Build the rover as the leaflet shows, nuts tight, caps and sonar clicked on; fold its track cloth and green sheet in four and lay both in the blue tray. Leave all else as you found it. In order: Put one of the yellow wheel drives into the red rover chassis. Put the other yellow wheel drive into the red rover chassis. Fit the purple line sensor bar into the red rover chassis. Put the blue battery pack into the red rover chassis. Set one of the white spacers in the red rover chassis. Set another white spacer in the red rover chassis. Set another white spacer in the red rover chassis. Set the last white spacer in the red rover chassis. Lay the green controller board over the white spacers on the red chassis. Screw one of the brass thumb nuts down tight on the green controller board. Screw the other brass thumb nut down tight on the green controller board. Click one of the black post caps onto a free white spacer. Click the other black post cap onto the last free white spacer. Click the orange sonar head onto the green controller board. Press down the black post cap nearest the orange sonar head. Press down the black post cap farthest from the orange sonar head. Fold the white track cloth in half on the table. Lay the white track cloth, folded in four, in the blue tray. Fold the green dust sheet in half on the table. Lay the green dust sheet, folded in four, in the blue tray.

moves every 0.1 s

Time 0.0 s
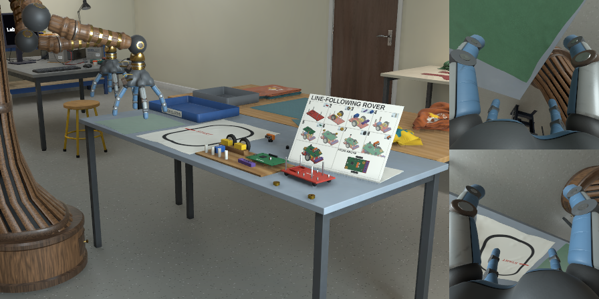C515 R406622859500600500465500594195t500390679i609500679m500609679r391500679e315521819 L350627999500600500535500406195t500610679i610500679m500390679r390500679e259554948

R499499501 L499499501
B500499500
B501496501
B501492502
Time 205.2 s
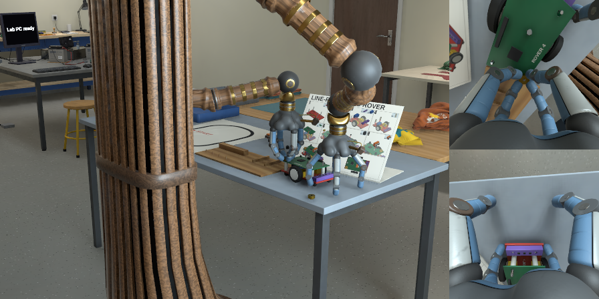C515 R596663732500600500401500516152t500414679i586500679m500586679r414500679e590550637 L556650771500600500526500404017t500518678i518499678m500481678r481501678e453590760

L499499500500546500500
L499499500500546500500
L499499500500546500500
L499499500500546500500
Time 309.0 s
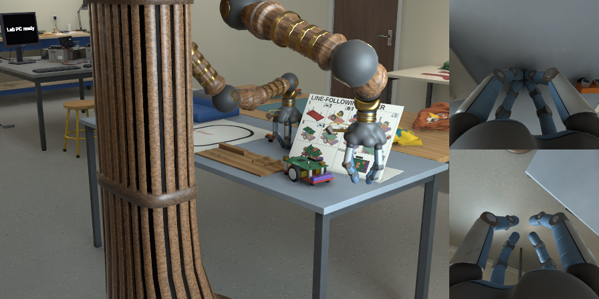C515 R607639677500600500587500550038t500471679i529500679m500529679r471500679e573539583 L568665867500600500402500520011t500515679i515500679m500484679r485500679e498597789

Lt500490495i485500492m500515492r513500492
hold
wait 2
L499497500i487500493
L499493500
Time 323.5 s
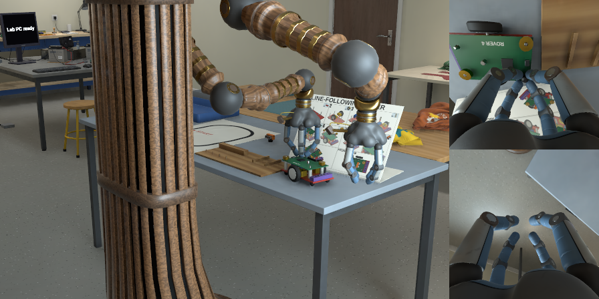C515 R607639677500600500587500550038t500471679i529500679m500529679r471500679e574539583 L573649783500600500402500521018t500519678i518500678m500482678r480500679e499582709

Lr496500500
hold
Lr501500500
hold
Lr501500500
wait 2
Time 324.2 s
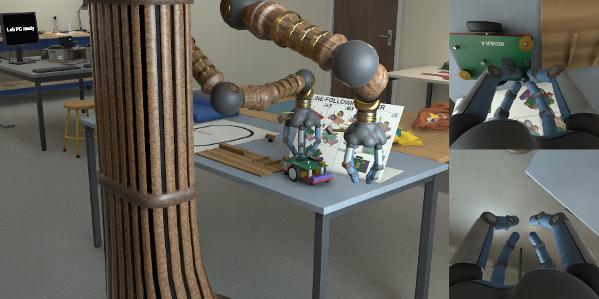C515 R607639677500600500587500550038t500471679i529500679m500529679r471500679e574539584 L573649783500600500402500520025t500523679i522500678m500477679r477500678e499582709

L499495500
L499491500
L498486500
L497484502
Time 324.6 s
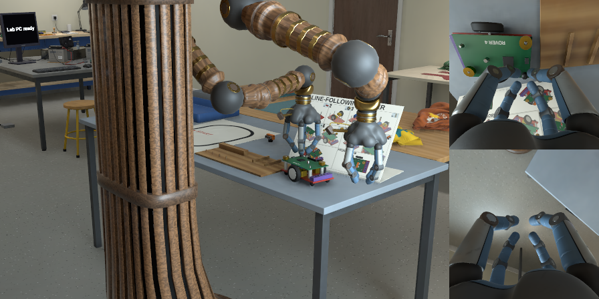C515 R607639677500600500587500550038t500471679i529500679m500529679r471500679e574539584 L572645783500600500402500520025t500523679i522500678m500477679r477500678e499581709

L493487508
L487491516e504499504
L480491526e505501508
L476490534e506504514
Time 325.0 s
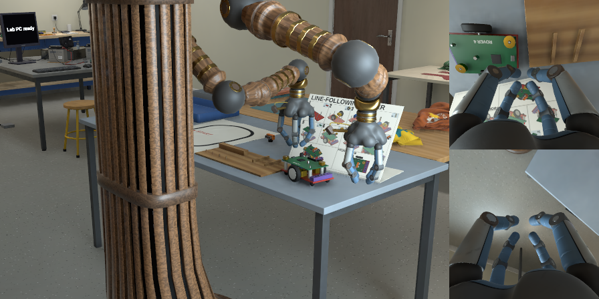C515 R607639677500600500587500550038t500471679i529500679m500529679r471500679e574539584 L566640792500600500402500521025t500523679i522500678m500477679r477500678e501581711

L476492538e508506518
L477494539e509506520
L478496540e511503521
L479498541e519492518
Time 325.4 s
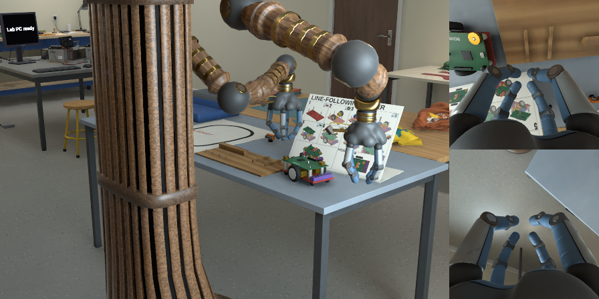C515 R607639677500600500587500550038t500471679i529500679m500529679r471500679e574539583 L557638810500600500402500521025t500523679i522500678m500477679r477500678e505584719

L480499544e521491522
L482499546e517498530
L486499547e514501535
L490499547e514500536
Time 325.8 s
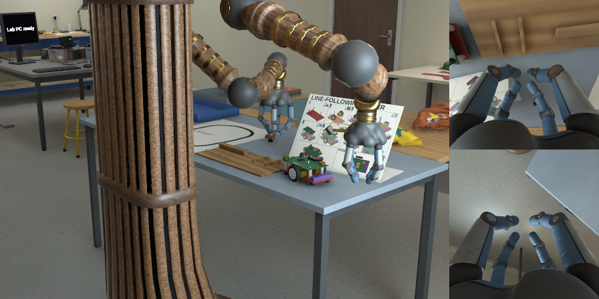C515 R607639677500600500587500550038t500471679i529500679m500529679r471500679e574539583 L550638830500600499402500521025t500523679i522500678m500477679r477500678e513582732

L496500543
L502500538
L510500536
L517502535e515489533
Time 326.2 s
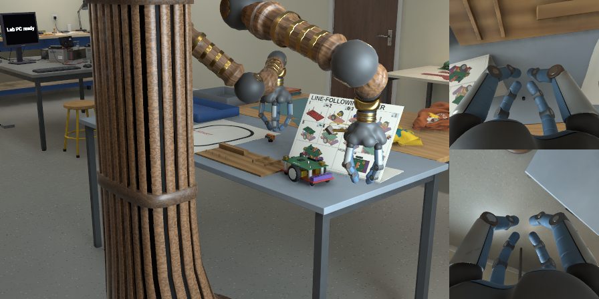C515 R607639677500600500587500550038t500471679i529500679m500529679r471500679e573539583 L553639848499600499402499521025t500523679i522500678m500477679r477500678e519580749

L523505537e515486535
L527507538e513485538
L530508536e511484539
L531509532e509485537
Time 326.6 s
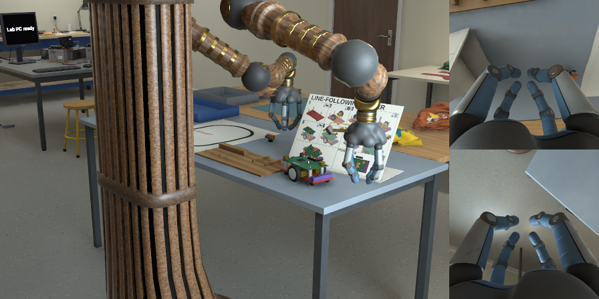C515 R607639677500600500587500550038t500471679i529500679m500529679r471500679e573538583 L566642864498600499402499521025t500523679i522500678m500477679r477500678e526573767

L535510524e505489535
L540512515
L541514506
L540514498
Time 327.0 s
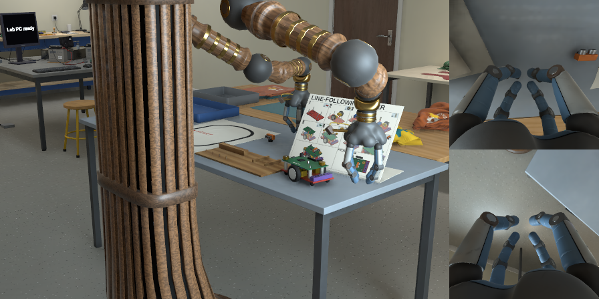C515 R607639677500600500587500550038t500471679i529500679m500529679r471500679e573539583 L583649870498600499402498520025t500523679i522500678m500477679r477500678e528567782

L532512491
L521509488
L511504492
hold
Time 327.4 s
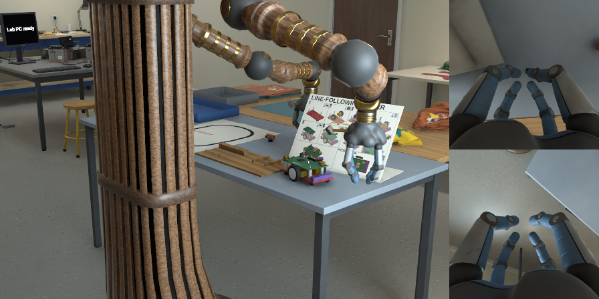C515 R607639677500600500587500550038t500471679i529500679m500529679r471500679e573539583 L591652867499600500402499520025t500523679i522500678m500477679r477500678e529565785

hold
hold
hold
L499499499
hold
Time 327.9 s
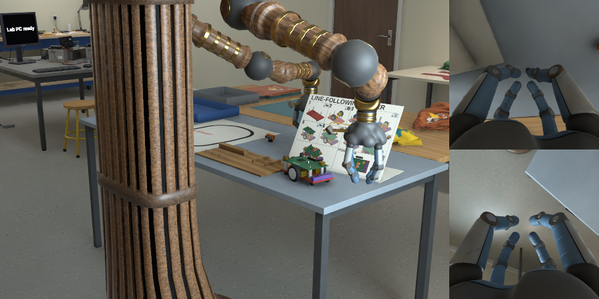C515 R607639677500600500587500550038t500471679i529500679m500529679r471500679e573539583 L591652867500600500402500520025t500523679i522500678m500477679r477500678e529565785

hold
hold
L498502503
L499505506
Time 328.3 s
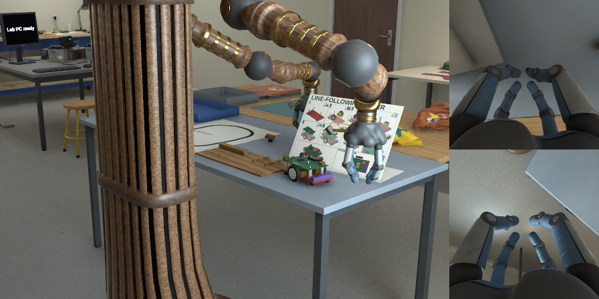C515 R607639677500600500587500550038t500471679i529500679m500529679r471500679e573539583 L591653867500600500402500521025t500523679i522500678m500477679r477500678e528565785

L499508508
L499510508
L498512505
L498512503
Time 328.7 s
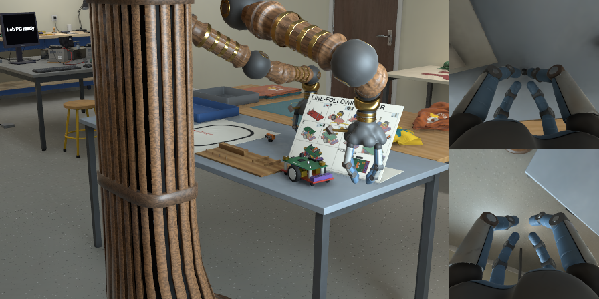C515 R607639678500600500587500550038t500471679i529500679m500529679r471500679e573539583 L591658870499600500402499521025t500523679i522500678m500477679r477500678e527565791

L498513501
L498514500
L499511499
L499507500
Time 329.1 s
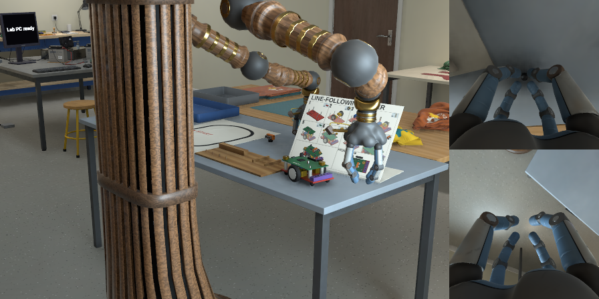C515 R607639677500600500587500550038t500471679i529500679m500529679r471500679e573539583 L592664870499600500402500521025t500523679i522500678m500477679r477500678e525566794

L498503500
hold
hold
hold
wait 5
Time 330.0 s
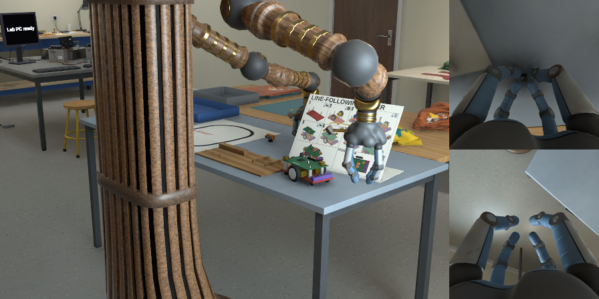C515 R607639677500600500587500550038t500471679i529500679m500529679r471500679e573539583 L591664871500600500402500521025t500523679i522500678m500477679r477500678e525567794

L499500500
L499502500
hold
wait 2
L498499499
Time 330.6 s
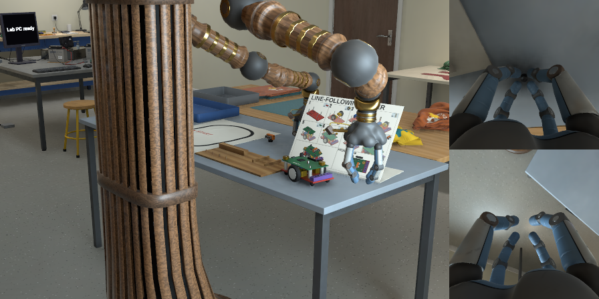C515 R607639677500600500587500550038t500471679i529500679m500529679r471500679e573539583 L592665871500600500402500520025t500522679i522500678m500478679r477500678e525567795

Lm501499500
hold
hold
Lt500495500i496500500m500504500r504500500
hold
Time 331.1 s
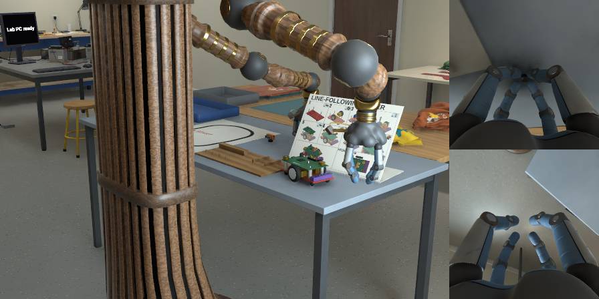C515 R607639677500600500587500550038t500471679i529500679m500529679r471500679e573539583 L592665870500600500402500521021t500520679i521500679m500479679r479500679e525567795

Lt500495500i496500500m500505500r504500500
Lt500495500i495500500m500505500r505500500
Lt500495500m500505500
Lt500495500i495500500m500505500r505500500
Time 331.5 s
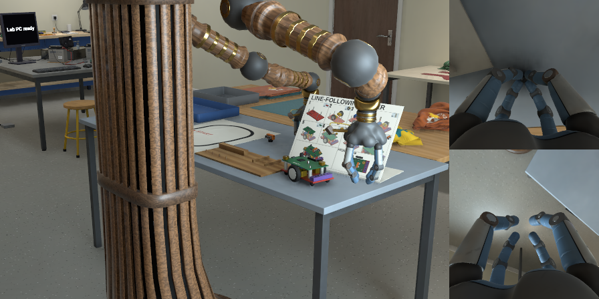C515 R607639677500600500587500550038t500471679i529500679m500529679r471500679e573539583 L592665870500600500402500521012t500515679i517500679m500483679r484500679e525567795

Lt500501500i495500500m499500500r505500500
Lt500497498i497500498m500504498r503500498
Lt500493496i492500495m500509495r508500495
Lt500489494i488500492m500514492r512500492
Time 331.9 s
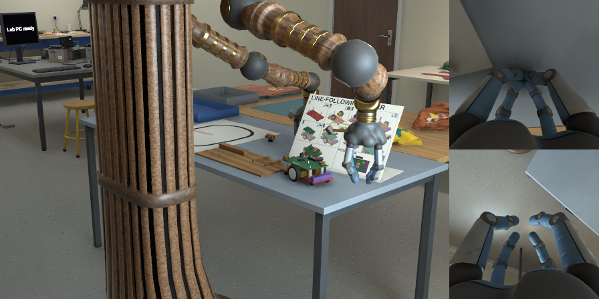C515 R607639677500600500587500550038t500471679i529500679m500529679r471500679e573539583 L592665870500600500402500521010t500514679i515500679m500484679r485500679e525567795

Li487500492m500515491r513500492
Lm500514492
hold
Li488500493r512500493
hold
L499497500
L498493500
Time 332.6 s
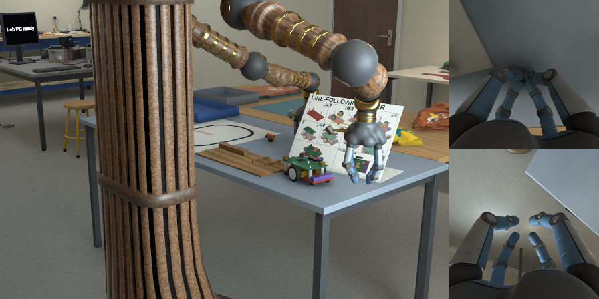C515 R607639677500600500587500550038t500471679i529500679m500529679r471500679e573539583 L592665871500600500402500520009t500513679i515500678m500484679r485500678e525567795

L498490500
L499490500e503494500
L495488500e504495495
L488484501
